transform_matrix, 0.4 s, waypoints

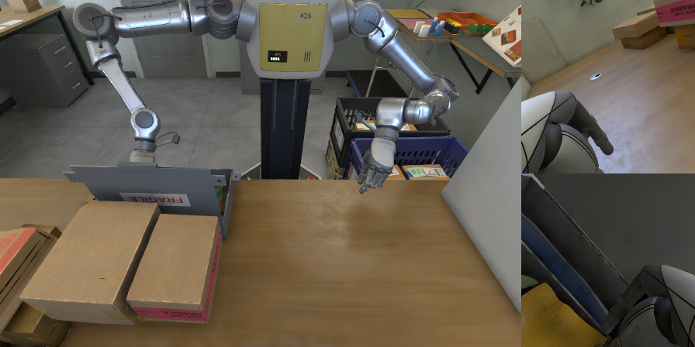R 574 -436 63, 16 -16 -97, 98 13 14, 6, tips 16 35 134, 17 67 136, 7 47 80, -11 43 72. L 527 213 94, 13 -23 -96, -98 12 -16, 16, tips 15 -28 134, 17 -73 136, 7 -47 80, -11 -43 72. Base. Camera 1099 -71 682, -72 -3 -69, -3 100 -1
right matrix: -0.100 0.982 0.157 0.574 0.979 0.125 -0.159 -0.436 -0.176 0.138 -0.975 0.063; gripper: 0.006; thumb: 0.016 0.035 0.134; index: 0.017 0.067 0.136; middle: 0.007 0.047 0.080; ring: -0.011 0.043 0.072
left matrix: -0.150 -0.980 0.132 0.527 -0.966 0.117 -0.229 0.213 0.208 -0.162 -0.964 0.094; gripper: 0.016; thumb: 0.015 -0.028 0.134; index: 0.017 -0.073 0.136; middle: 0.007 -0.047 0.080; ring: -0.011 -0.043 0.072
base: 0.000 0.000 0.000

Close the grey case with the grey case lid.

right matrix: -0.100 0.982 0.158 0.572 0.979 0.126 -0.160 -0.435 -0.177 0.138 -0.974 0.081; gripper: 0.007; thumb: 0.015 0.034 0.134; index: 0.016 0.068 0.135
left matrix: -0.150 -0.980 0.132 0.527 -0.966 0.117 -0.230 0.213 0.210 -0.163 -0.964 0.094; index: 0.016 -0.073 0.136; ring: -0.011 -0.043 0.071
